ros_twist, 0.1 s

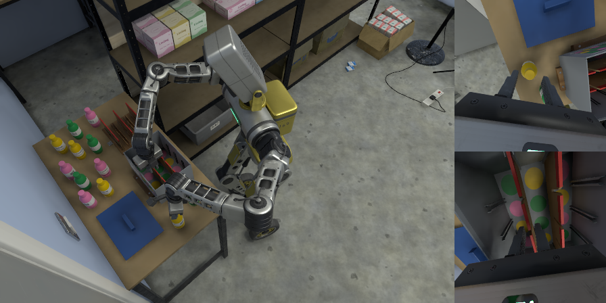R 483 -31 92, 0 0 -100, -95 -32 0, 20. L 458 216 159, 20 -4 -98, -19 -98 0, 48. Base. Camera 423 713 1295, -19 -49 -85, -92 38 -2

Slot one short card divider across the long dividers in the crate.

right_twist: {linear: {x: -0.007, y: -0.005, z: 0.194}, angular: {x: 0.00, y: 0.00, z: 0.00}}
right_gripper: {position: 0.020}
left_twist: {linear: {x: 0.000, y: 0.000, z: 0.000}, angular: {x: 0.00, y: 0.00, z: 0.00}}
left_gripper: {position: 0.048}
cmd_vel: {linear: {x: 0.000, y: 0.000}, angular: {z: 0.00}}
